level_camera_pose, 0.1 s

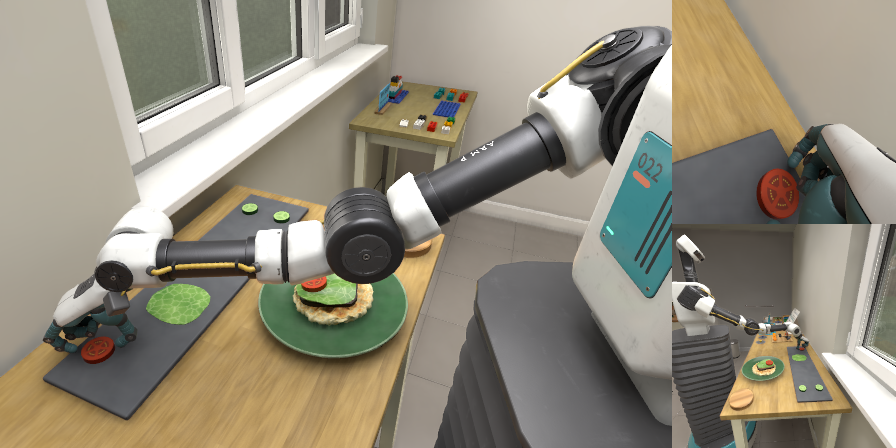R -367 562 455, -1 100 -1, -98 -1 -19, 37, tips 15 11 112, 15 82 113, 6 44 74, -10 40 66, -22 39 59. Base. Camera 582, 1 57 82, 100 -2 0
R408641364499600499402499481037t500500500i500500500m500500500r500500500l500500500 B500500500

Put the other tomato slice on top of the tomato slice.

R408642364499600499402498481036i500499499r500500499
